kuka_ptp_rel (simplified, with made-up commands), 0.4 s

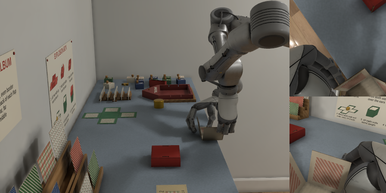R joints 93 51 -107 125 -160 53 -45, 560 -58 21, 14 43 -89, 99 0 16, 29, tips 15 29 134, 25 74 135, 7 74 135, -12 75 132. L joints 105 49 -112 110 -73 50 -20, 497 34 74, 0 -70 -71, 1 -71 70, 21, tips 15 -32 134, 25 -69 135, 7 -69 135, -11 -70 131. Torso joints 628. Base. Camera 736 1537 591, 2 -97 -26, -100 -2 -3

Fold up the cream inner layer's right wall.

R: PTP_REL {A1 -0.06, A2 -0.02, A3 0.00, A4 0.01, A5 -0.07, A6 0.04, A7 0.02}
R: GRIP(37.9)
R: SET_thumb({thumb_x -1.1, thumb_y -1.2, thumb_z 0.7})
L: PTP_REL {A1 0.55, A2 -4.83, A3 1.21, A4 -5.72, A5 3.34, A6 1.22, A7 -1.35}
L: GRIP(21.1)
